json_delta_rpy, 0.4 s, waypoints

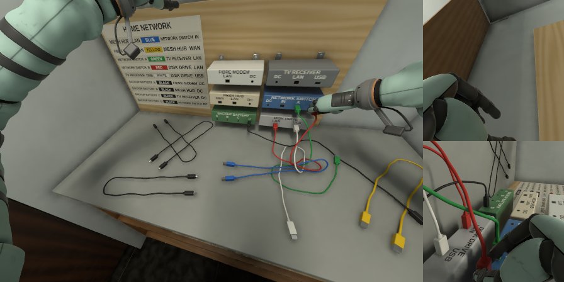R 683 -156 149, 70 3 -72, -4 100 0, 3, tips 14 29 105, 13 51 105, 6 38 52. L 655 213 431, 96 -14 -25, -3 83 -56, 16, tips 13 -19 105, 13 -59 106, 5 -37 62. Base. Head 17 27. Camera 244 27 416, 67 26 -70, 27 -96 -9

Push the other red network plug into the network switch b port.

{"right": {"position": {"x": 3.9, "y": -1.1, "z": -0.8}, "grip": 0.00, "thumb": {"thumb_x": 0.7, "thumb_y": 22.1, "thumb_z": -10.3}, "index": {"index_x": 4.0, "index_y": -21.9, "index_z": -10.0}, "middle": {"middle_x": 0.0, "middle_y": -0.5, "middle_z": 0.4}}, "left": {"position": {"x": 0.8, "y": 0.2, "z": -0.5}, "rotation": {"roll": 0.0, "pitch": 0.1, "yaw": 0.0}, "thumb": {"thumb_x": -0.1, "thumb_y": -0.1, "thumb_z": 0.0}, "index": {"index_x": -0.1, "index_y": -0.7, "index_z": -0.1}, "middle": {"middle_x": 0.0, "middle_y": -0.1, "middle_z": 0.1}}, "base": {"forward": 0.0, "left": 0.2, "turn_left": 0.0}}
